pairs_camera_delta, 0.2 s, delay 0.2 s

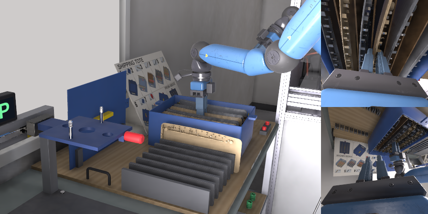R 364 -195 1481, -68 73 11, 18 30 -94, 16. L 151 21 1367, 3 97 25, 47 -24 85, 13. Base. Camera 549, 3 -95 -30

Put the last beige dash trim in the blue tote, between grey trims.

R: position x=+0 y=+0 z=+0 | L: position x=+0 y=-8 z=-2 rotation rx=+0.1 ry=+0.0 rz=+0.1 grip=+7 | base forward=+0 left=+0 turn_left=+0.0
